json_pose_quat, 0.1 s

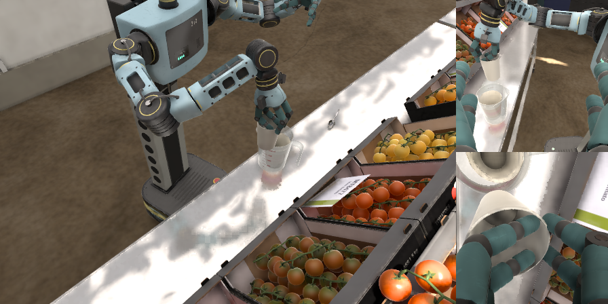R 551 -139 260, 30 0 -95, 95 1 30, 1, tips 19 0 127, 19 17 132, -19 16 131, -19 -5 125. L 412 213 431, -11 -98 -18, -99 10 5, 112, tips 19 66 131, 19 -66 131, -19 -66 131, -19 66 131. Camera 809 -788 907, -37 56 -75, 84 55 0
{"right": {"position": [0.551, -0.139, 0.260], "rotation": [0.108, 0.697, 0.701, 0.104], "gripper": 0.001, "thumb": [0.019, 0.000, 0.127], "index": [0.019, 0.017, 0.132], "middle": [-0.019, 0.016, 0.131], "ring": [-0.019, -0.005, 0.125]}, "left": {"position": [0.412, 0.213, 0.431], "rotation": [0.488, 0.525, -0.560, 0.415], "gripper": 0.112, "thumb": [0.019, 0.066, 0.131], "index": [0.019, -0.066, 0.131], "middle": [-0.019, -0.066, 0.131], "ring": [-0.019, 0.066, 0.131]}}

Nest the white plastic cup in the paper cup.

{"right": {"position": [0.550, -0.085, 0.264], "rotation": [0.105, 0.673, 0.723, 0.111], "gripper": 0.000, "thumb": [0.019, 0.005, 0.124], "index": [0.019, 0.009, 0.130], "middle": [-0.019, 0.015, 0.131], "ring": [-0.019, -0.002, 0.123]}, "left": {"position": [0.412, 0.214, 0.431]}}
